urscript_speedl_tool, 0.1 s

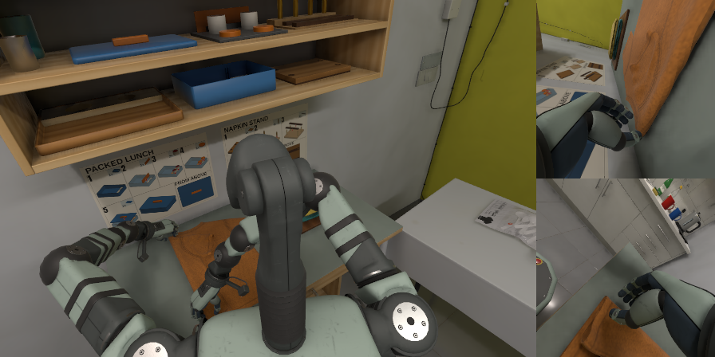R -206 759 468, 6 100 3, -87 6 -49, 22, tips 13 22 105, 18 57 105, 3 57 105, -10 58 102. L -412 760 786, -12 89 45, -82 16 -55, 23, tips 12 -22 104, 18 -57 105, 3 -57 105, -10 -58 102. Base. Camera 800, -3 55 83, 100 6 0

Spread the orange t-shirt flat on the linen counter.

speedl(in_tool([0.010, 0.040, -0.003, 0.01, 0.00, -0.04]), a=5) # right
rq_move(184) # right
set_thumb([0.000, 0.000, 0.000]) # right
set_index([0.000, 0.000, 0.000]) # right
set_middle([0.000, 0.000, 0.000]) # right
set_ring([0.000, 0.000, 0.000]) # right
speedl(in_tool([0.002, 0.055, -0.011, 0.00, -0.05, -0.04]), a=5) # left
rq_move(183) # left
set_thumb([0.000, 0.000, 0.000]) # left
set_index([0.000, 0.000, 0.000]) # left
set_middle([0.000, 0.000, 0.000]) # left
set_ring([0.000, 0.000, 0.000]) # left
set_base([0.020, -0.021, -0.03])
